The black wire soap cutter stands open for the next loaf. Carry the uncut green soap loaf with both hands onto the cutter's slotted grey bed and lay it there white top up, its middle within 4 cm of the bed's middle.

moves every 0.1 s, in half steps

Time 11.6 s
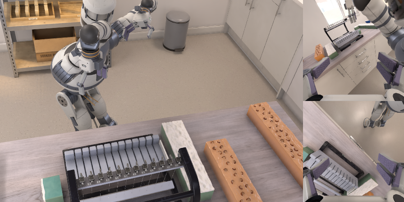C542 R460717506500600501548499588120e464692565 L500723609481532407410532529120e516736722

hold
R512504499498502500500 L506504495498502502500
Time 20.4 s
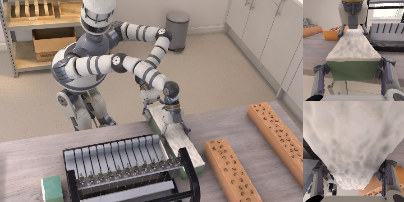C542 R549773489517590459592500540093e485722553 L533773526540521411409500460093e536734634

R500498500500500500460
R500500500500500500490
R500500500500500500490
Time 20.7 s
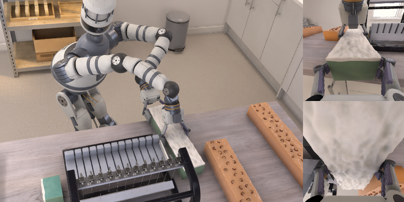C542 R549773489517590460592500540093e485722553 L533773526539521410408500460093e536734634

R500500500500500500490
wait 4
R500490500 L500492498
R500480500 L500482498
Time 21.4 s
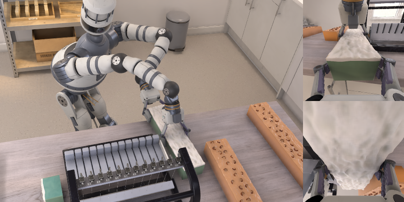C542 R549773489517590460592500540093e485722552 L533773526539521411408500460093e536734634

R500466500 L500468498
R500454502 L498456500
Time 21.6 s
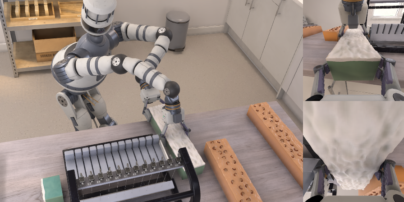C542 R549771488516591461592501540093e485722551 L533771526539523411408500460093e535731634

R500446504 L500454502
R500442506 L500456502
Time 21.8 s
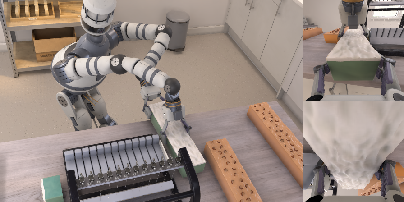C542 R549767488517590461592500540093e484721550 L533766526539522411408500460093e535728635

R500456504 L500472502
R500474504
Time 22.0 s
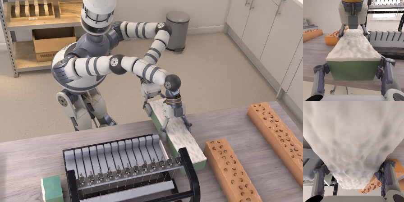C542 R549763488517590460592500540093e483721549 L533762526539522411408500460093e534726636

L498500502
hold
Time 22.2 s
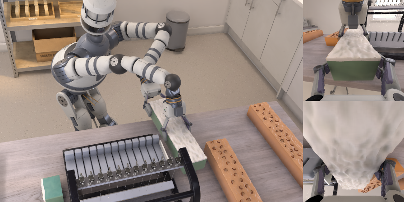C542 R549763488517590460592500540093e483721549 L533763526539521411408500460092e534727636

hold
R496472504498498498500 L494482501
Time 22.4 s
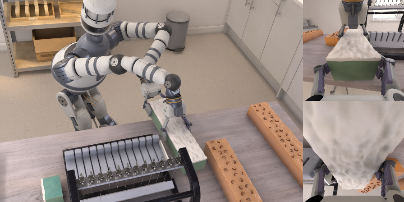C542 R549763488517590460592500540093e483721549 L533763526539521411408500460092e534726636

R494454503 L490464501498498500500
R488434503496496498500 L482446500496496498500
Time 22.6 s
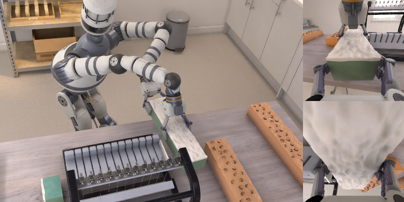C542 R549760488517590460591500541093e483720548 L532759526540522411409500459093e533724636

R482428504496496498500 L476442500
R474420504496496498500 L468432499496496498500
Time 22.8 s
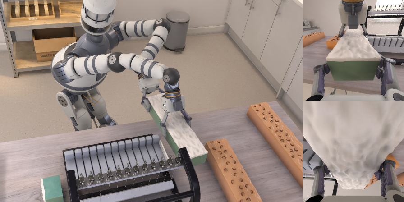C542 R548755489518590460591500542093e481717548 L530755525542521411409500458093e531720635

R464414501 L460426499e468450495
R448412496498500500500 L448420494498500500500e460444495
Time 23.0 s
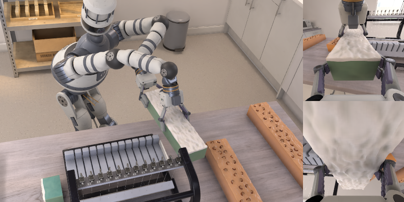C542 R544746489520590460590500544093e479713549 L526747525543521412410500456093e528715635

R433418488502504502500 L441422491502506502500
R423430484506510502500 L437426487506510502500
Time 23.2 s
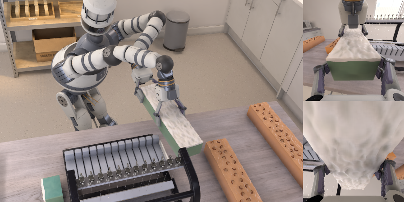C542 R538739487518590461590500543093e476709549 L521739524542523412410500457093e523709634

R416440477508516503500 L437434485506516502500
R412454473510522503500 L439446481506522502500
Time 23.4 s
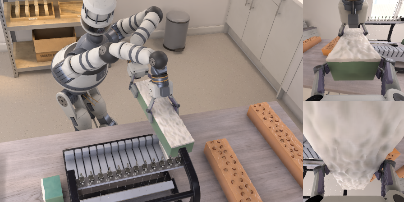C542 R530734485515592463592500538093e473705547 L514732522537527411408500462093e519704635

R410466470510526503500 L446456479508526503500
R412476469508528503500 L452466476506528502500
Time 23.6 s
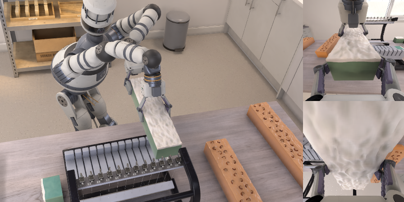C542 R521731481511593466596500530093e470703545 L509728520528531409404500470093e517701635

R416482469506530502500 L458476474504530502500
R424490468504530502500 L466488473502530502500
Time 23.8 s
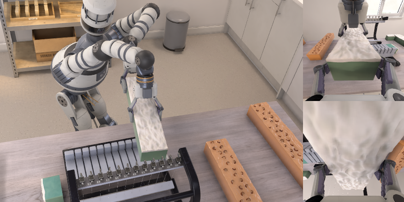C542 R512730478506594467598500519093e467701544 L504726517518534408402500481093e516701635

R429498466502532500500 L472498470500530500500
R433506464498532500500 L475510466496530500500
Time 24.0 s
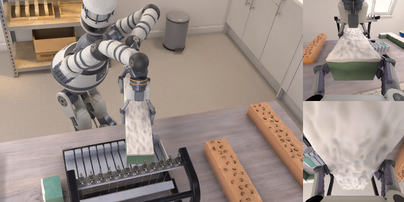C542 R505731474502595468600500508093e465700543 L502726514507535407400500492093e516702633

R433510464496532500500 L477518464494530501500
R441516467494530501500e503498510 L481528464492528501500
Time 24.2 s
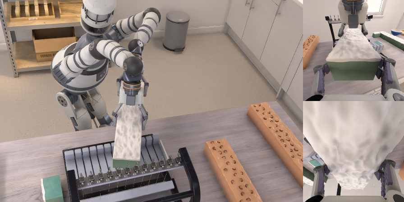C542 R498733470499595468600501497093e464698543 L499728510496534406400499504093e518706630

R446520469492528501500e509502511 L483536464490526503500
R456526472490524503500e511504513 L489542467490522503500
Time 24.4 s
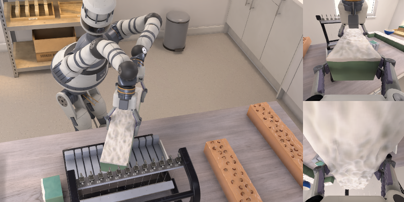C542 R492736466495594466599501487093e465698544 L498732506487531406401499514093e520711627

R464530479490520503500 L490546471490518503500
R473526484492516501500 L494542479490514501500
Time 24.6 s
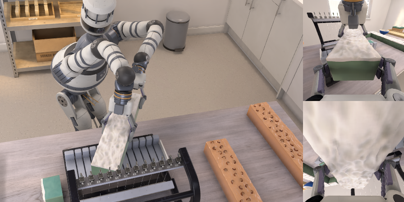C542 R489739464492593465598501481093e466699545 L497736504481529406402498519093e523719623

R483522491492512501500 L497538486492510501500
R488514497494508501500 L501530492494506501500
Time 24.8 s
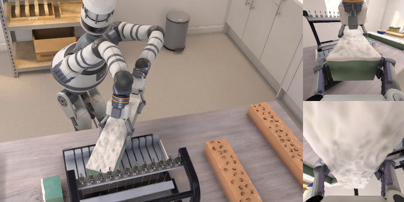C542 R486743462490592462597501476093e467699546 L496741501476526407403499525093e525726621

R494506500496506502500 L500522496496504502500
R496498502
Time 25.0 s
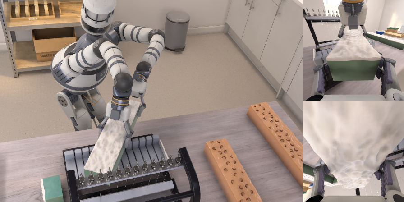C542 R486745461488591461597502474093e468700546 L496743500474524406404498527093e526729621

R498498504
hold
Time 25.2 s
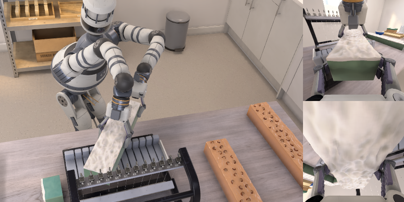C542 R486745461488591461597502474093e468700546 L496744500473523406404498527093e526730620

hold
L498500500
L498502500500500498527
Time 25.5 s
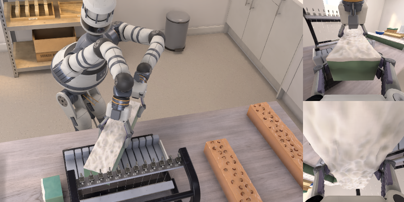C542 R486745461488591460597502474093e468700547 L496744501474523406404498527093e526730620

R498496502 L498500500
R498494502500504498500 L503494512
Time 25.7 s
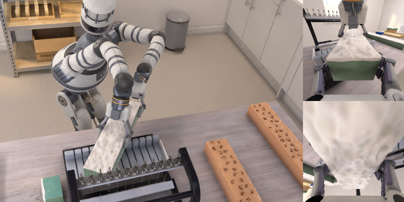C542 R486745461488591460597502474093e468700547 L496744501474523406404498527093e526730621

R496494500500506498500 L511488537
R496494496498512498500 L527480564
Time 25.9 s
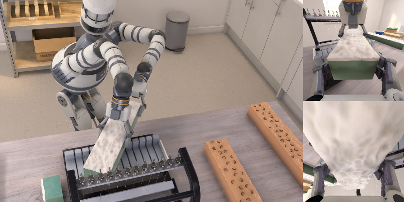C542 R486745461488591461596501474093e468700547 L496744501473523406404498527095e527728623

R497494494500514498500 L540478576
R497494490500516498500 L547482566
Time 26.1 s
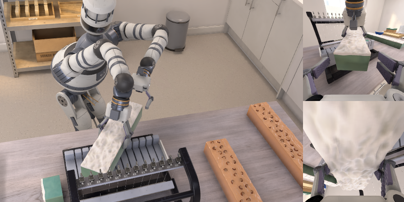C542 R485745461486591461594500467093e468701545 L501741510474523406404499526120e531726630

R495492488498520496500 L552486551
R495492486497522494500 L553490535
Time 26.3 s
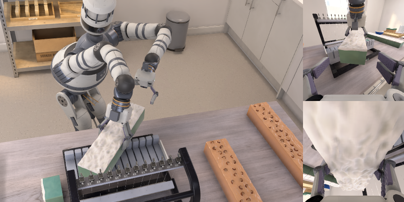C542 R485745460485591462593500462093e469703543 L505740515474523406404499526120e535728636

R495490484497524492500 L549494518
R498490480495526490500 L538496507
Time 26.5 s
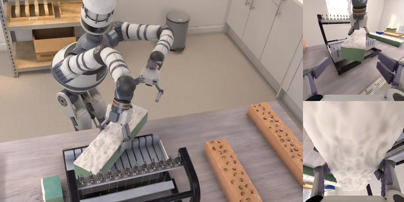C542 R484745458482591463589499454093e469704540 L510739518474524406404499526120e537733638

R498490478493526489500
R498490480493526489500
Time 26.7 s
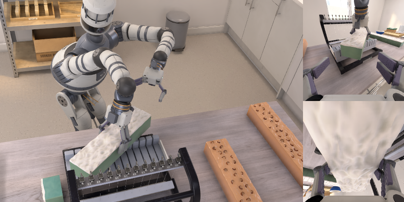C542 R484744456481591464583496445093e468706537 L514738518474524407404499527120e538735638

R500490478491526487500
R502490478491526485500 L500500502
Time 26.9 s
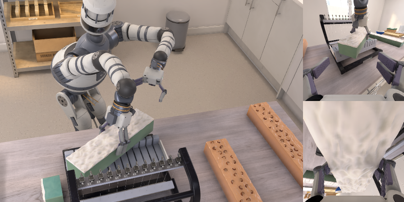C542 R483744454479591465576492435093e468708534 L514738518474524406404499527120e538735638

R502490478491524485500
R504492478489524483500
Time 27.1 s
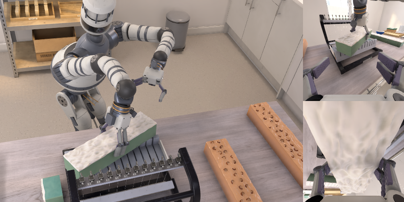C542 R483743452479592466569489428093e467709530 L514738518474524406404499527120e538735638

R506494476487526483500
R508498477487526485500
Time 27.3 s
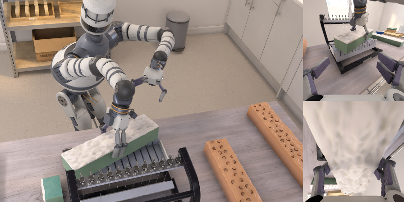C542 R483743451480592467561485422093e465711527 L514738518474524406404499527120e538735638

R510500475485524485500
R514506473483524485500
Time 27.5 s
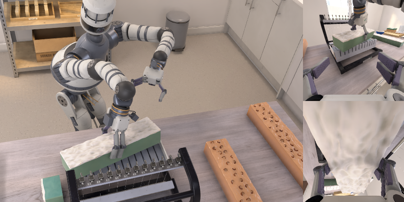C542 R483743450479592466555482418093e464712525 L514738518474524406404499527120e538735638

R516514471481526484500
R521522468479522488500
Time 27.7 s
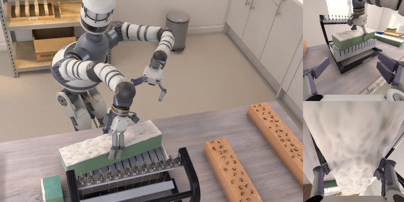C542 R483743449478591466544478413095e464714523 L514738519474524406404499527120e538735638

R521524468476520494490
R518524473478518500490
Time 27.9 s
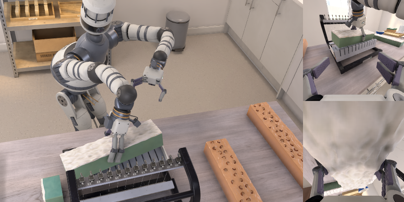C542 R484746446477590462538473412094e465716523 L514739518474524406404499527120e538735638

R513512483480516502490
R506494497482510504490 L496494506500500500500
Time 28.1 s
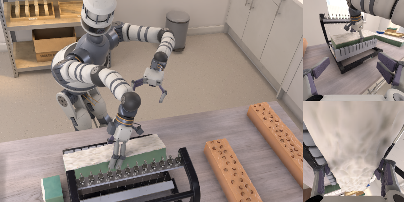C542 R485750444473587459533469411093e467718524 L514739517474524407404498527120e538735638

R504492500486508505490
R504496498492506503490
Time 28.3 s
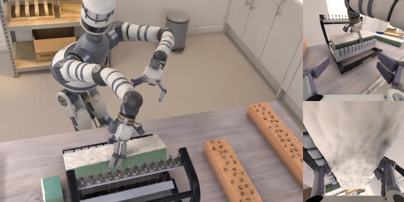C542 R485749444471585457532466412093e469719525 L514738518474524407404499527120e538735638

R504498498
hold
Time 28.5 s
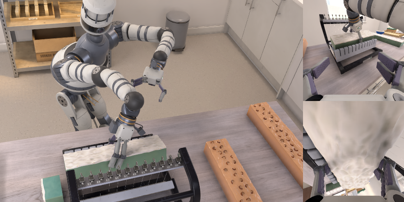C542 R485749444470585456532466411093e468719524 L514739518474524407404498527120e538735638

R502498500494502500500
L502500500
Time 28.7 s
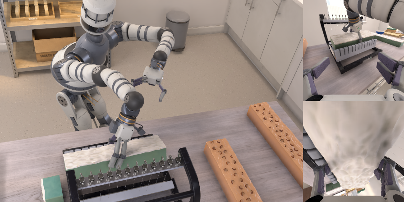C542 R485749444470585456532465412093e469719524 L514738518474524407404498527120e538735638

hold
hold
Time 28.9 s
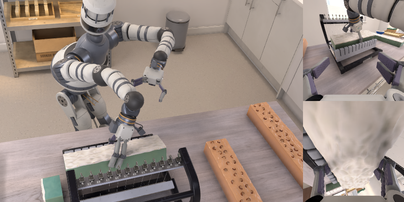C542 R485749444470584456532465412093e469719525 L514739518474524407404498527120e538735638

R502498498
hold
